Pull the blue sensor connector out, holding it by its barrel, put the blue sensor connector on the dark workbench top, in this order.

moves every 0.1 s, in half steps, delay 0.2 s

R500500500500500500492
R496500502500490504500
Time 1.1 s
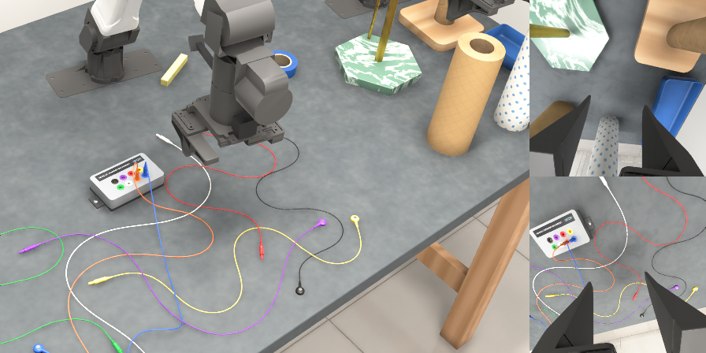C544 R509721488500600502585499553075 L620717587498600500584501554075

R488500505503476508490
R480498507505462514500
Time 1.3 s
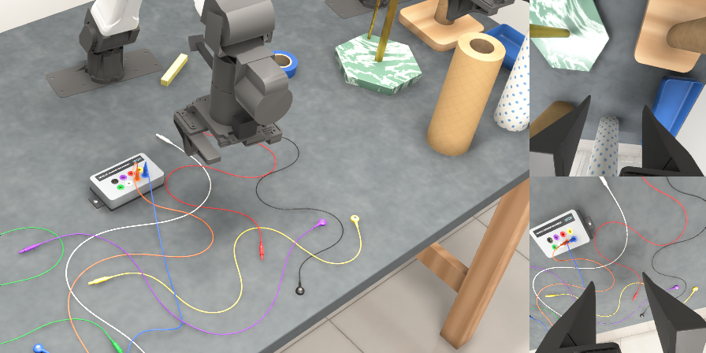C544 R509721488500600502584499554067 L620717587498600500584501554075

R475498510505450520492
R471500510508444522500
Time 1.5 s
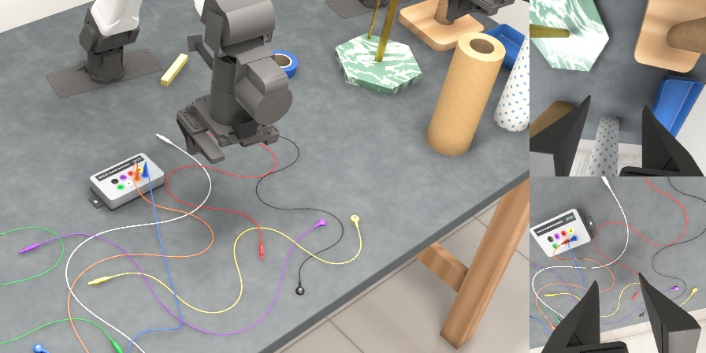C544 R508721488499600502582500558059 L620717587498600500584501554075

R471502510508440524492
R466504506506438524500
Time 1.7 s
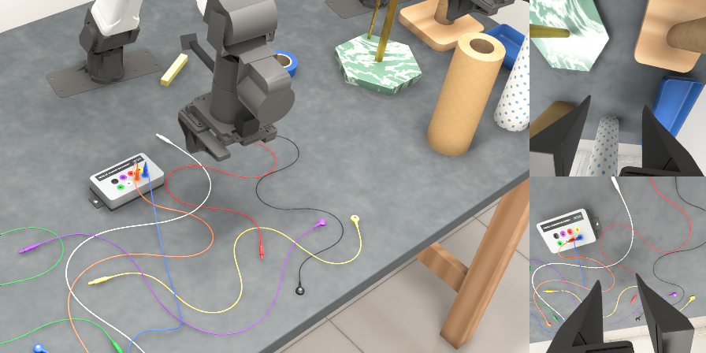C544 R507721490495600503574502567051 L620717587498600500584501554075

R464506507506438526492
R465510509508438528500
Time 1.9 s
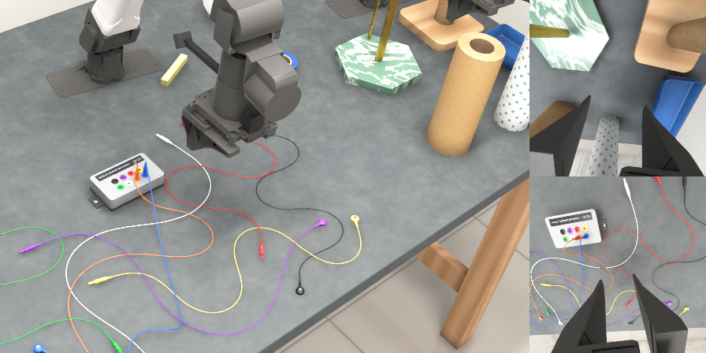C544 R505720490490600502565504576043 L620717587498600500584501554075

R465508511508438528492
R465504509508438528500
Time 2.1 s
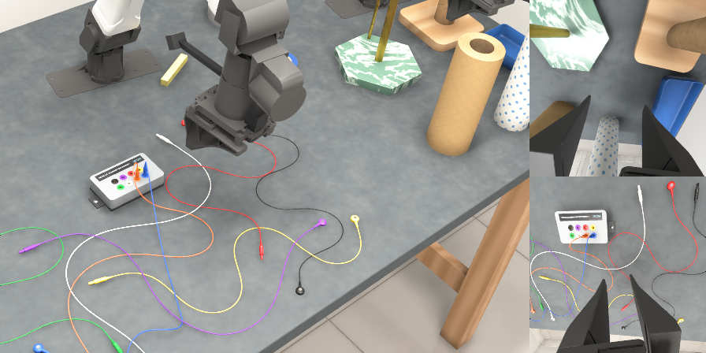C544 R504721490486599502557506582035 L620717587498600500584501554075

R464502507508438526492
R464498505508438526500
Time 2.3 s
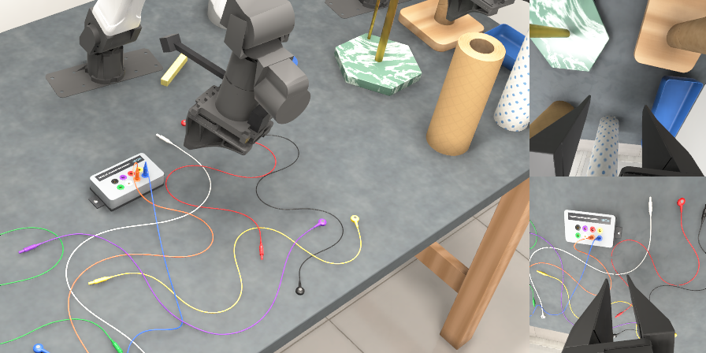C544 R502722491480598502546507589027 L620717587498600500584501554075

R466494502506438524500
R470492500504438522500
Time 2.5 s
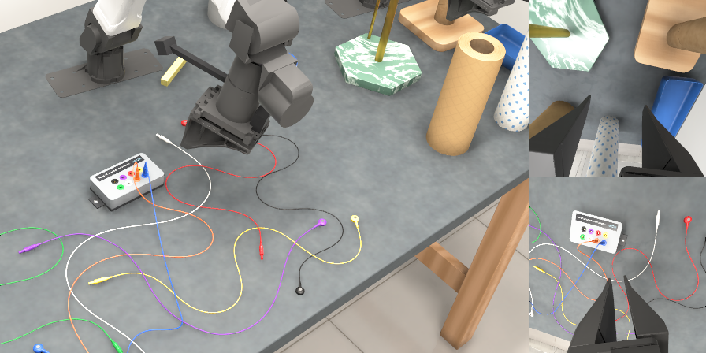C544 R500724492474597503533506594019 L620717587498600500584501554075

R472492498501438520500
R476494496501438518500
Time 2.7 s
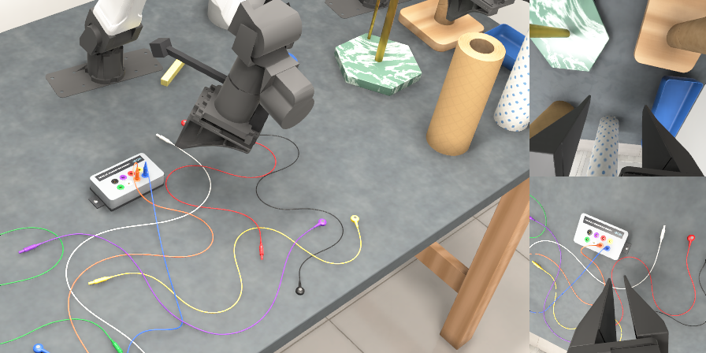C544 R498724493468595502520505598019 L620717587498600500584501554075

R477496492501438518500
R479498489501436518500
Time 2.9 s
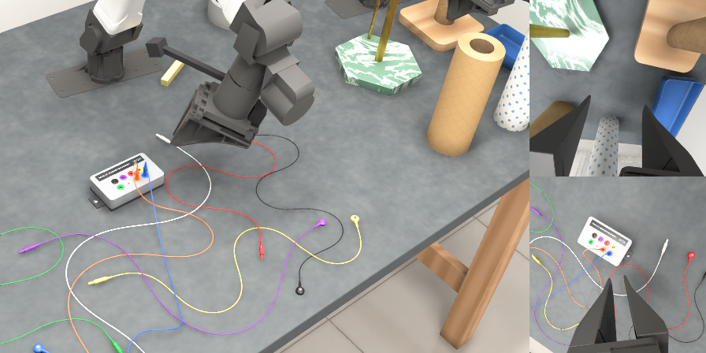C544 R495724494462593498503503600019 L620717587498600500584501554075

R481502489501436518500
R483504487501436518500
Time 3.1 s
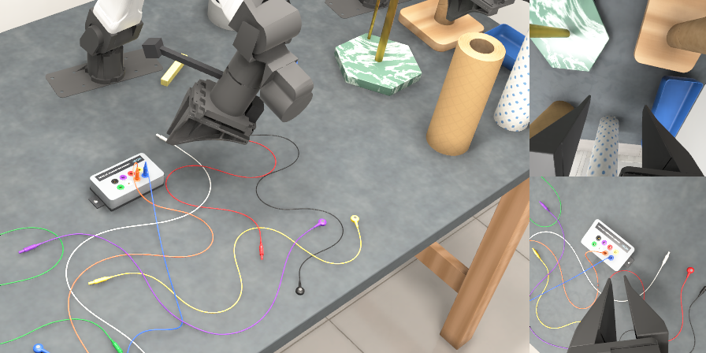C544 R494725495460591496493501600019 L620717587498600500584501554075

R485506485499438516500
R491504483499446514500
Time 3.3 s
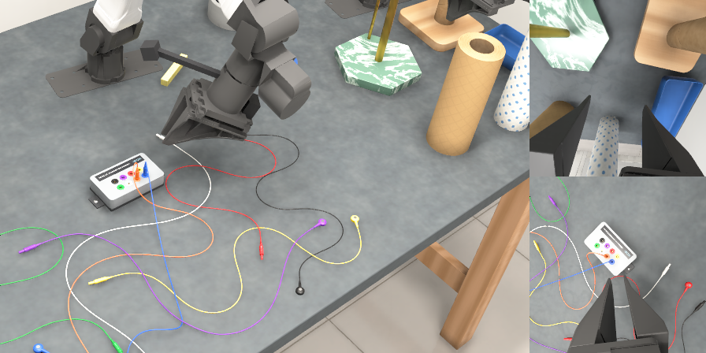C544 R491726495455589491476498597019 L620717587498600500584501554075

hold
hold
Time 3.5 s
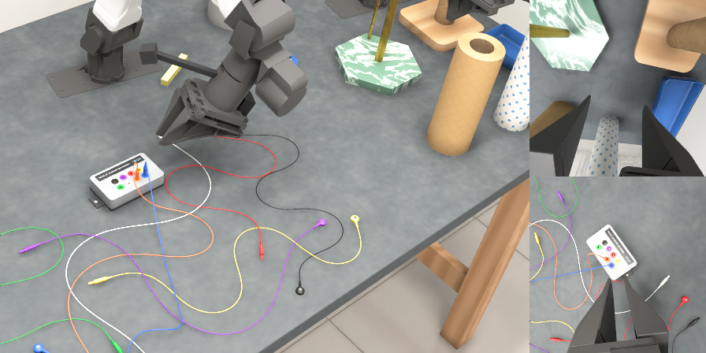C544 R490727496453587487464495593019 L620717587498600500584501554075

hold
R505498488
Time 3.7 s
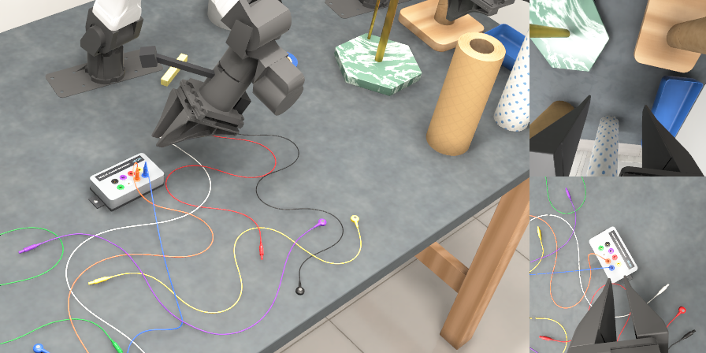C544 R489727495453587485459494591019 L620717587498600500584501554075

R507520483496488500500
R508548475496484502500
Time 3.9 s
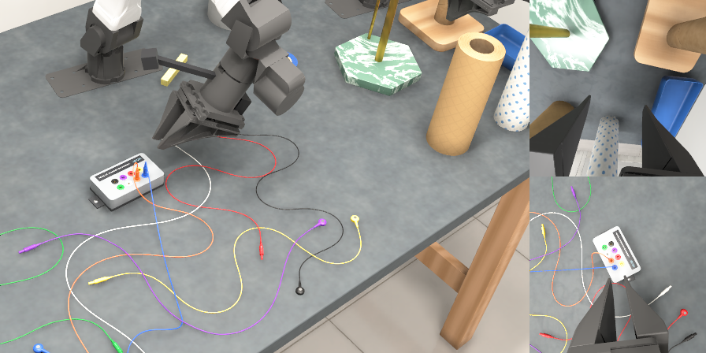C544 R490727494453587483457494590019 L620717587498600500584501554075

R498562472498484504500
R488568469
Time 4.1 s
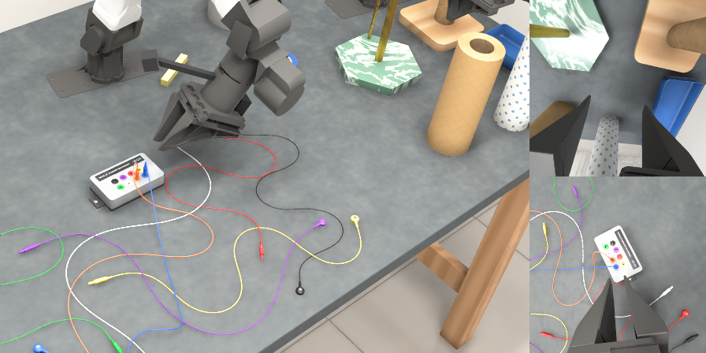C544 R490729493453587482455495589019 L620717587498600500584501554075

R480562471500492506500
R474550474
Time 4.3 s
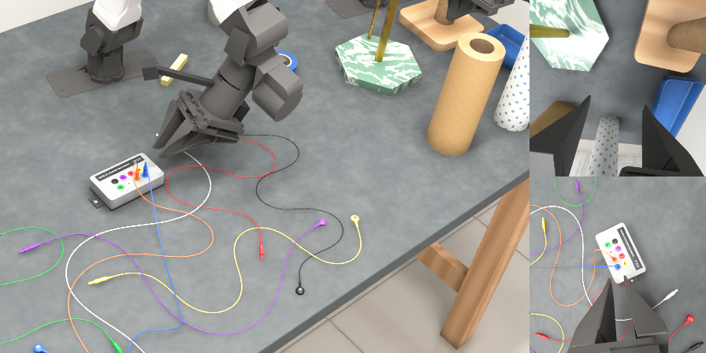C544 R490734492453586481452493588019 L620717587498600500584501554075

R473536482498498504500
R475528490500498504500
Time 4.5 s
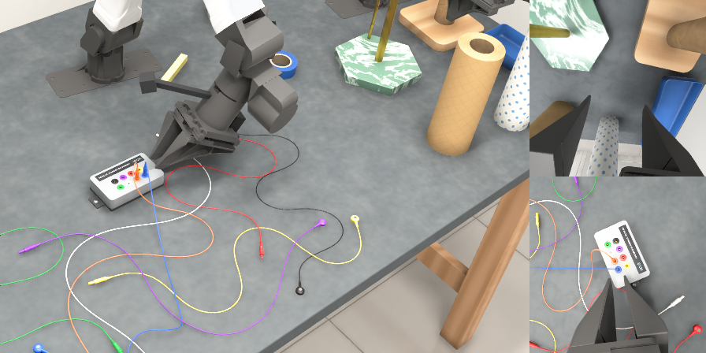C544 R488737491453586481452493587019 L620717587498600500584501554075

hold
hold
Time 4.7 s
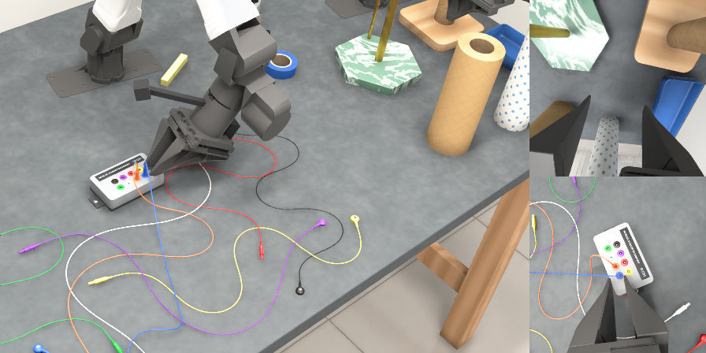C544 R487739490452586481452493587019 L620717587498600500584501554075

hold
hold
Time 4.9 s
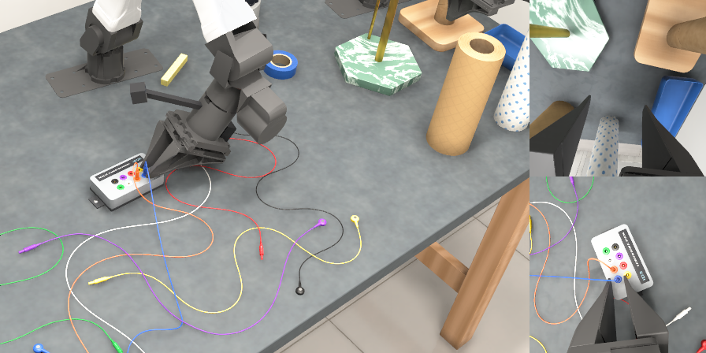C544 R486740490452586481452492587019 L620717587498600500584501554075

R488496499
R482486501498500504482
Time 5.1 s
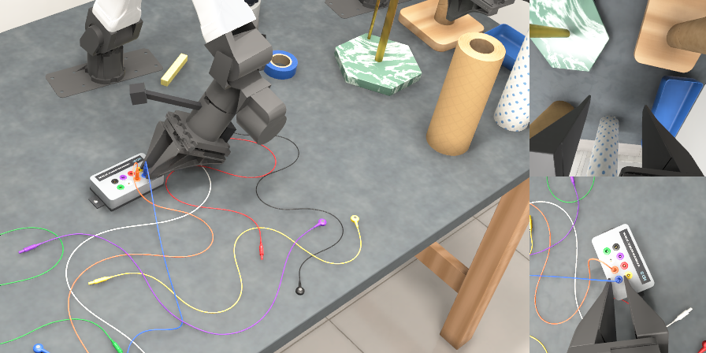C544 R486740490453586481452493587019 L620717587498600500584501554075

R482484501
hold
R486484499
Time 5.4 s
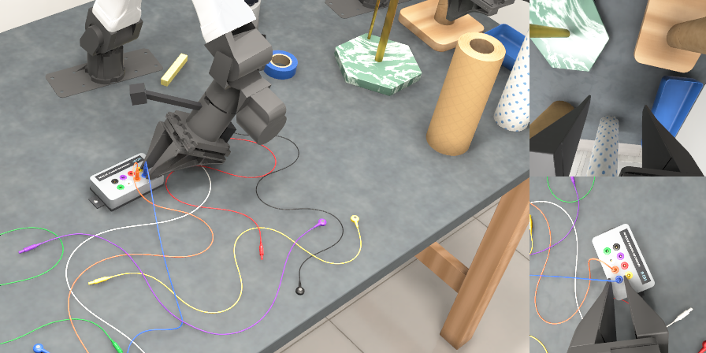C544 R486740490453586481452493587017 L620717587498600500584501554075

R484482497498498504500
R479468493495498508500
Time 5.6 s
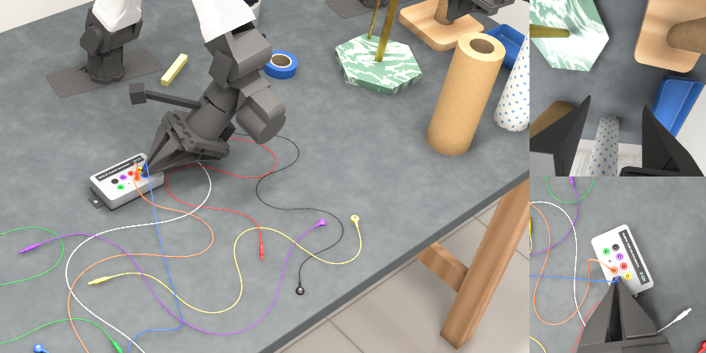C544 R485740490452586481452492587005 L620717587498600500584501554075

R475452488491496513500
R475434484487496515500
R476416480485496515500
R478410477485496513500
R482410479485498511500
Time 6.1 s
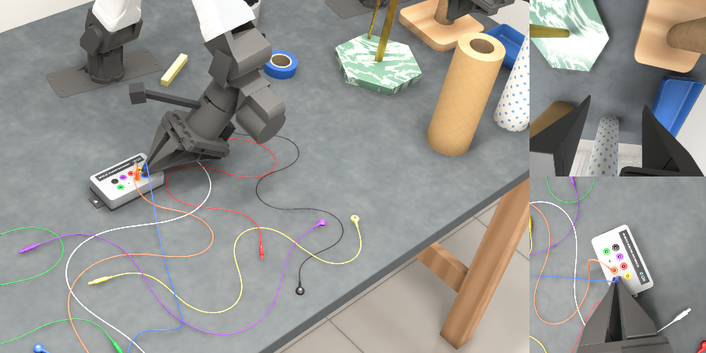C544 R485739490453586481451492587005 L620717587498600500584501554075

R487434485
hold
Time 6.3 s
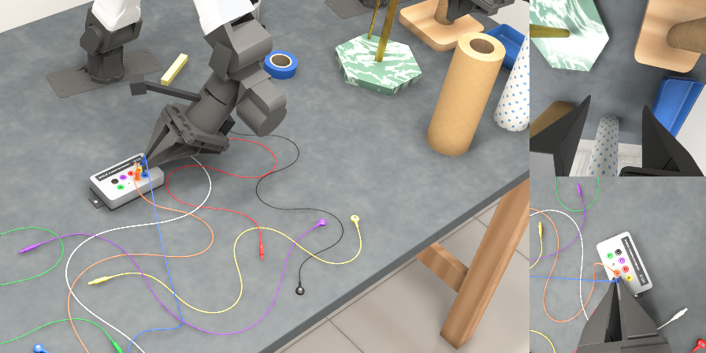C544 R484732488451584477451495587006 L620717587498600500584501554075

R492478497498500504500
hold
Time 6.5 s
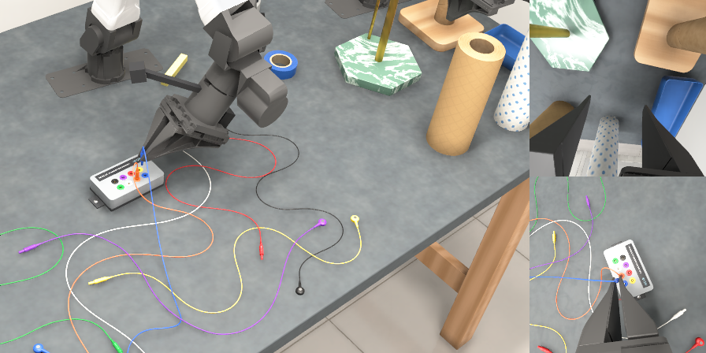C544 R484730488450583476451495587005 L620717587498600500584501554075

hold
hold
